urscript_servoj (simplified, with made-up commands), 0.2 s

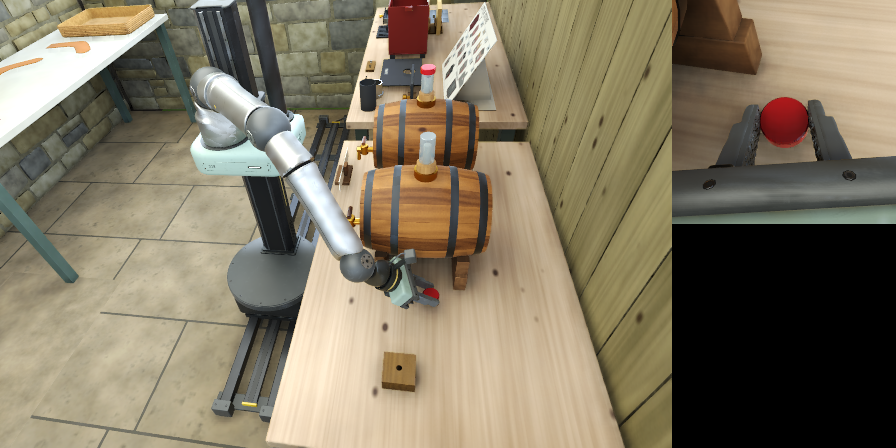R joints -43 80 4 54 69 42 66, 466 642 39, -19 74 -64, 97 26 0, 39. Torso joints 540. Base. Camera 1079 591 868, -70 -18 -69, -16 98 -10
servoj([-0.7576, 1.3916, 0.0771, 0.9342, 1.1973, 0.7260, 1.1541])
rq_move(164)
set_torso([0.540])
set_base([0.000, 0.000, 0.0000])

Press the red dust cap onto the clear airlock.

servoj([-0.7314, 1.2847, 0.0573, 1.0244, 1.1944, 0.7441, 1.1830])
rq_move(187)
set_torso([0.539])
